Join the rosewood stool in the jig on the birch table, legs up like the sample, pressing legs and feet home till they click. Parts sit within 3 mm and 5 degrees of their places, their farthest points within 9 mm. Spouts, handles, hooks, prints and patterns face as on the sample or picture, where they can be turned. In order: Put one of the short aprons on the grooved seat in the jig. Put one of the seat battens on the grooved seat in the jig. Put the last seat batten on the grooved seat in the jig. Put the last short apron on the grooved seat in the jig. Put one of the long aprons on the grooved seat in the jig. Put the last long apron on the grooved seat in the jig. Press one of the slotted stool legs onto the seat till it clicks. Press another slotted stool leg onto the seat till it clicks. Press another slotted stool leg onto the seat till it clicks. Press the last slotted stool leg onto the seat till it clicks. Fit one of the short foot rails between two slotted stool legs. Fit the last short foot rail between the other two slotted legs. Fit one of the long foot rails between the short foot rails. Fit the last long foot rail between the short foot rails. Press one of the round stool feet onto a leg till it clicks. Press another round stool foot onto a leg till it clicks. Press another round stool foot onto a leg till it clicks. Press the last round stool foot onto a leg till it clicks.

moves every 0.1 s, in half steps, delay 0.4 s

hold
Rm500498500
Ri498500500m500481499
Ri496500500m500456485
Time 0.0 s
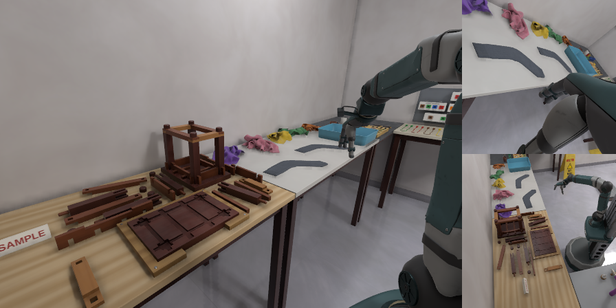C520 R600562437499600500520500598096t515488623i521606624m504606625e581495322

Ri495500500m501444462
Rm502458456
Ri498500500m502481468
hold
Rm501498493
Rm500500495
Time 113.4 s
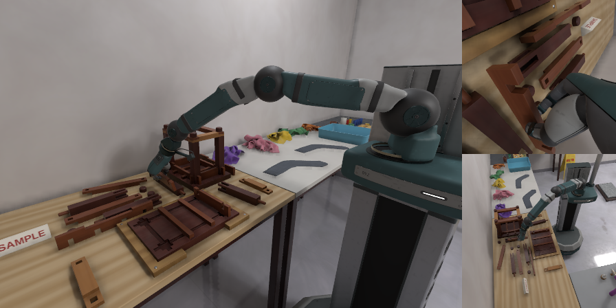C520 R427596459491576565423536448001t515535623i516558625m506544564e525506414

hold
R500500500 B500500504
B500500517
B500500535
R500498496 B500500552
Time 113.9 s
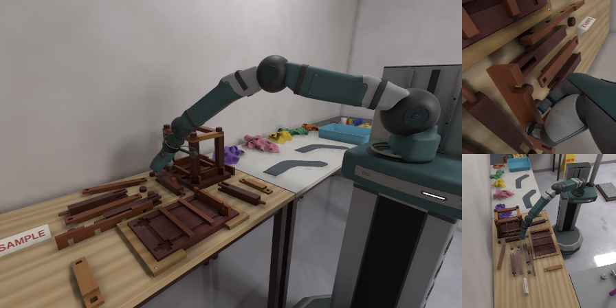C520 R430594459491576565421534449001t515535623i516558625m506544564e527499414

R500498496 B500500563
R499498497 B500500569
B500500569
R500500500 B500500564
B501500553
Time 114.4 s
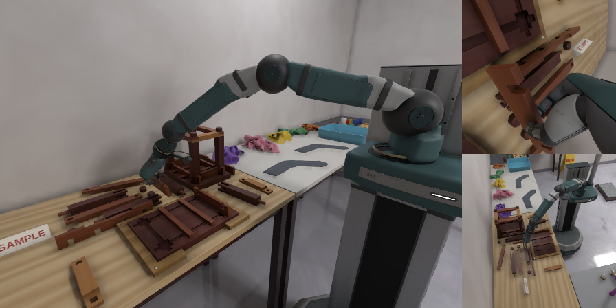C520 R424594438484576563427534441001t515535623i516558625m506544564e525499406

B501500539
R499500502 B501500521
R501500503 B505500507
B517500499
R498500499 B528500499
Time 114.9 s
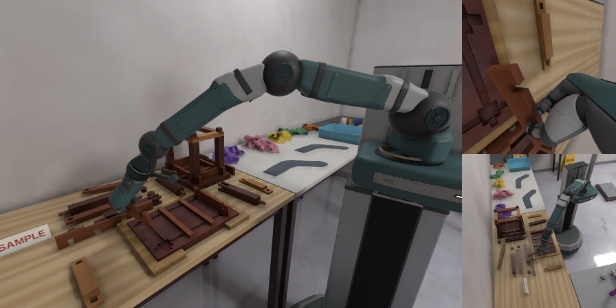C520 R419594394471576558442534426001t515535623i516558625m506544564e525499385

B530500503
Rt502510497m500501499 B519500505
hold
hold
hold
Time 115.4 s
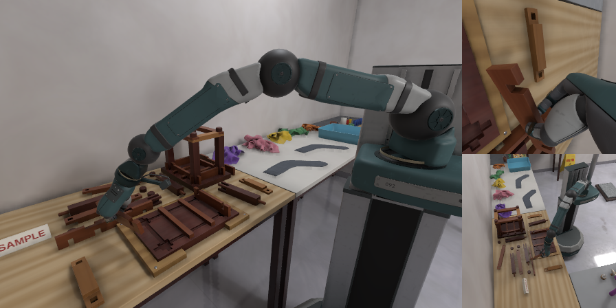C520 R414594385470576558443535425001t515535623i516558625m506544564e522499378

hold
hold
hold
hold
hold
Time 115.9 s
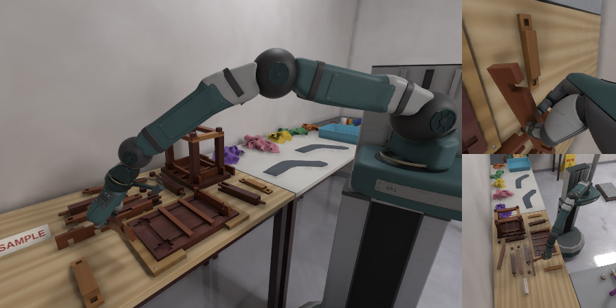C520 R412594381469576557444535425001t516536623i516558625m506545563e519499373

hold
R510500503499502502500
R520502505496504502500
R540502510495510504500
R559506515491516506500
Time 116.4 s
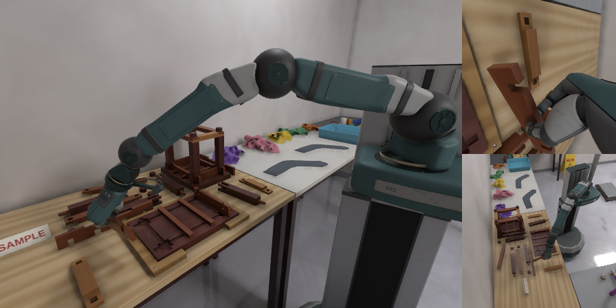C520 R412594381470576558444535425001t516536623i516558625m506545563e519499373

R578510521488522509500
R588514525484526511500
R583516522487524511500
R569518518489518507500
R543520514493510503500
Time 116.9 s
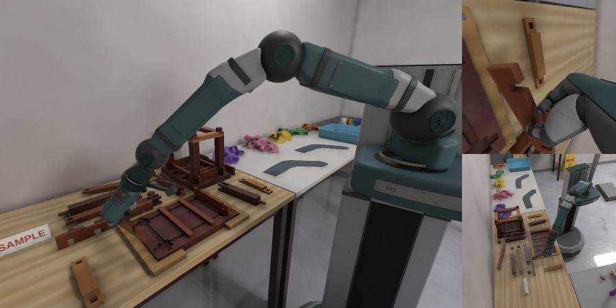C520 R422595384471578556436528428001t516536623i516558625m506545563e522491374

R521518508
R507512504
hold
R500500500500500500500
hold
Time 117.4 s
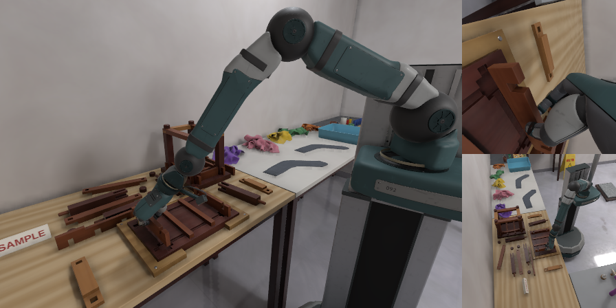C520 R439600388474581553424517437001t516536623i516558625m506545563e527481377

R498500499
R497506501
R496512500
R498512499
R498510499
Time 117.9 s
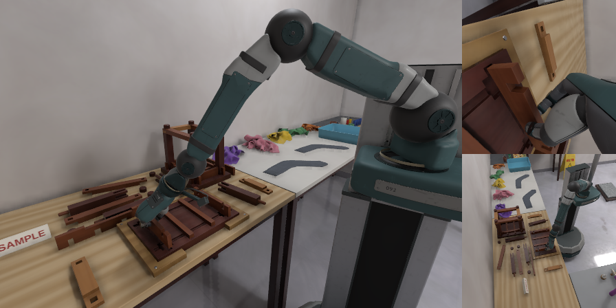C520 R439601388474581553424517437001t516536623i516558625m507545563e526482377

R500506500
R502504501
R504504500
hold
R499502497
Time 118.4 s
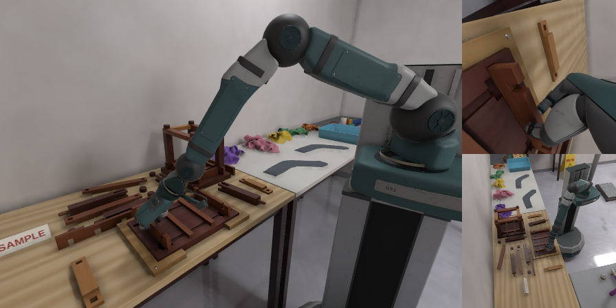C520 R439603388474581553424517437001t516535623i516558625m506545563e525484377

R498504496
R498504499
R499504502
hold
R500504500
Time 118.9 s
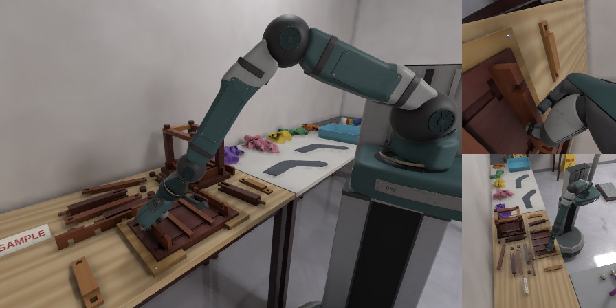C520 R439604388474581553424517437001t516535623i516558625m507545563e525484377

hold
hold
R502502501t503519493i503483493m500500501
R504500500t504529487i505473487
Ri505472486
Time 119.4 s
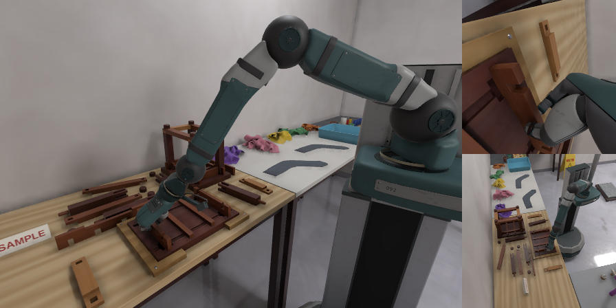C520 R439604388474581553424517437001t516535623i516557625m507545563e525484377

R502502501t504529487
Ri506471485m500500499
R499504502
R499506502
hold
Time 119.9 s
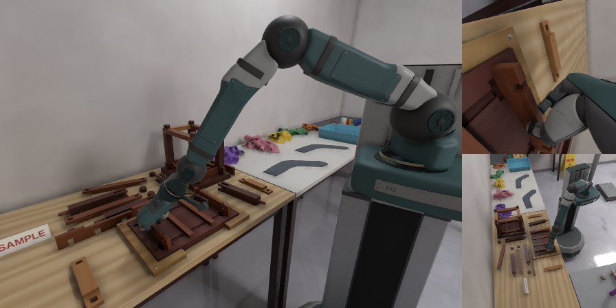C520 R439605388474581553424517437000t516537623i516557625m507545564e525484377

R501506503
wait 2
R500504500t505523490i505476489
R500500500t503516494i503483494
Rt501506498i501494498
Rt500499500i500501500
Rt500497500i500503500
Rt500497500i500503500
hold
